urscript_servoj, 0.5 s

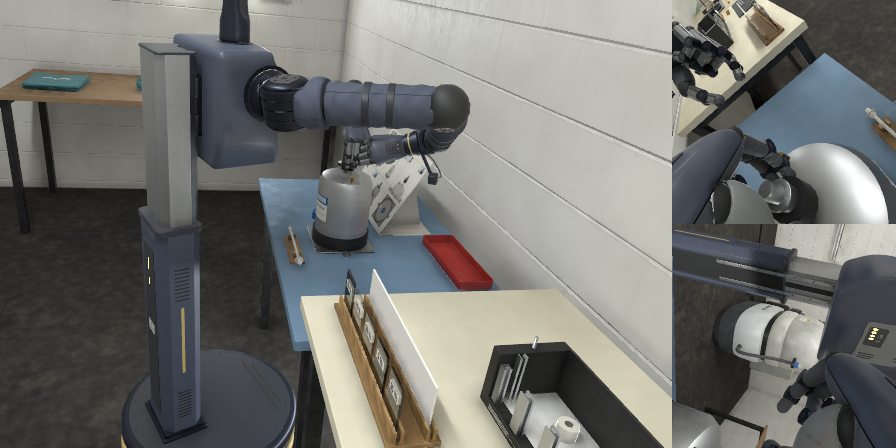R joints 102 49 -124 100 -14 73 -2, 400 -106 1043, 3 87 -50, -100 4 0, 15, tips 15 25 124, 16 68 125, 6 43 75, -10 40 66, -21 39 59. L joints 63 30 -64 96 98 -82 -55, 459 39 989, 0 1 -100, 41 91 1, 34, tips 15 -22 124, 24 -72 125, 6 -71 125, -10 -41 64, -21 -39 58. Torso joints 749. Base. Camera -511 -1206 1502, 55 72 -42, 82 -56 10
servoj([1.7829, 0.8628, -2.1645, 1.7519, -0.2501, 1.2656, -0.0281]) # right
rq_move(215) # right
set_thumb([0.015, 0.025, 0.124]) # right
set_index([0.016, 0.068, 0.125]) # right
set_middle([0.006, 0.043, 0.075]) # right
set_ring([-0.010, 0.040, 0.066]) # right
set_little([-0.021, 0.039, 0.059]) # right
servoj([1.1036, 0.5248, -1.1253, 1.6706, 1.7066, -1.4231, -0.9652]) # left
rq_move(164) # left
set_thumb([0.015, -0.022, 0.124]) # left
set_index([0.024, -0.072, 0.125]) # left
set_middle([0.006, -0.071, 0.125]) # left
set_ring([-0.010, -0.041, 0.064]) # left
set_little([-0.021, -0.039, 0.058]) # left
set_torso([0.749])
set_base([0.000, 0.000, 0.0000])

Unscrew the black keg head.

servoj([1.7820, 0.8637, -2.1651, 1.7522, -0.2508, 1.2653, -0.0292]) # right
rq_move(214) # right
set_index([0.015, 0.068, 0.125]) # right
servoj([0.9724, 0.6525, -1.0902, 2.0735, 1.0289, -1.2366, 0.2631]) # left
rq_move(205) # left
set_thumb([0.019, -0.054, 0.113]) # left
set_index([0.022, -0.055, 0.120]) # left
set_middle([0.005, -0.055, 0.119]) # left
set_ring([-0.010, -0.040, 0.059]) # left
set_little([-0.021, -0.039, 0.054]) # left
set_base([0.000, 0.000, -0.0001])
